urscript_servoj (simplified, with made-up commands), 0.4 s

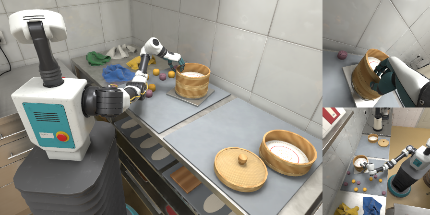R joints 62 7 55 -48 -97 65, 618 -435 169, 8 -26 -96, 8 -96 27, 24, tips 15 27 124, 21 67 126, 4 66 125, -13 66 122, -27 69 109. Torso joints 378. Base. Camera -638 -423 759, 81 6 -58, 8 -100 1
servoj([1.0901, 0.1215, 0.9654, -0.8346, -1.6877, 1.1386])
rq_move(190)
set_thumb([0.015, 0.027, 0.124])
set_index([0.021, 0.067, 0.126])
set_middle([0.004, 0.066, 0.125])
set_ring([-0.013, 0.066, 0.122])
set_little([-0.027, 0.069, 0.109])
set_torso([0.378])
set_base([0.000, 0.000, 0.0000])

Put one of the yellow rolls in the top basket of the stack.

servoj([1.2035, 0.1216, 0.9277, -0.8512, -1.7300, 1.0739])
set_thumb([0.015, 0.026, 0.124])
set_index([0.021, 0.067, 0.125])
